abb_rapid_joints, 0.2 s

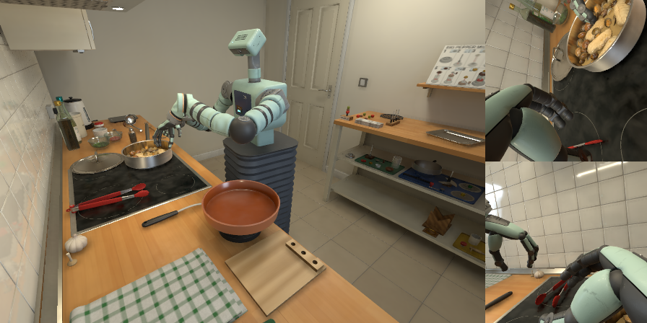R joints 20 34 -21 125 60 -45 65, 448 -50 1071, 10 88 -46, 94 7 34, 46, tips 13 10 104, 17 68 105, 3 69 105. L joints 71 53 -53 111 83 -85 40, 518 106 1083, 24 20 -95, -64 77 0, 40, tips 13 -13 104, 18 -66 105, 3 -65 105. Torso joints 305. Base. Camera 636 1053 1437, -41 -80 -44, -89 46 -1
T_ROB_R: MoveAbsJ [20.2,34.0,-21.1,124.6,59.7,-45.1,64.8], vmax, fine, tool0;
T_ROB_R: g_MoveTo 46.1;
T_ROB_R: Set_thumb [12.7,9.9,104.3];
T_ROB_R: Set_index [17.2,68.5,105.2];
T_ROB_R: Set_middle [3.5,68.8,104.9];
T_ROB_L: MoveAbsJ [71.0,53.0,-53.0,111.2,83.1,-84.8,40.4], vmax, fine, tool0;
T_ROB_L: g_MoveTo 40.2;
T_ROB_L: Set_thumb [12.9,-12.7,104.4];
T_ROB_L: Set_index [18.0,-65.8,105.2];
T_ROB_L: Set_middle [2.9,-65.4,104.7];
Set_torso [304.9];
Set_base [0.0,0.0,0.0];

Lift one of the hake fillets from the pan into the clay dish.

T_ROB_R: MoveAbsJ [20.1,33.9,-21.1,124.8,59.6,-45.3,64.9], vmax, fine, tool0;
T_ROB_R: g_MoveTo 46.6;
T_ROB_R: Set_thumb [12.8,9.8,104.3];
T_ROB_L: MoveAbsJ [71.0,53.2,-53.0,111.5,83.1,-84.9,40.5], vmax, fine, tool0;
T_ROB_L: g_MoveTo 40.4;
T_ROB_L: Set_thumb [13.0,-12.6,104.4];
T_ROB_L: Set_index [18.2,-66.2,105.2];
T_ROB_L: Set_middle [2.9,-65.4,104.6];
Set_base [10.7,-57.8,-1.9];
